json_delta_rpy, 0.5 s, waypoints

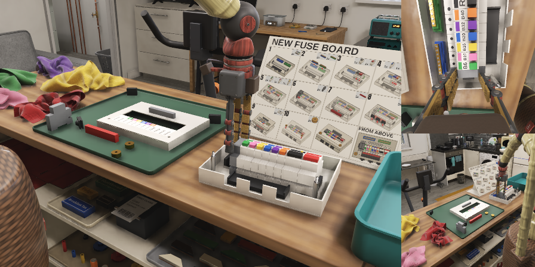R 619 -215 78, 0 0 -100, -93 -38 0, 49. Base. Camera 24 -811 480, 58 70 -42, 77 -63 0

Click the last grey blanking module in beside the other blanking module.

{"arm": {"position": {"x": -10.8, "y": 24.7, "z": 17.9}, "rotation": {"roll": 0.2, "pitch": 0.1, "yaw": -0.1}, "grip": 0.45}, "base": {"forward": -0.1, "left": 0.6, "turn_left": 0.0}}
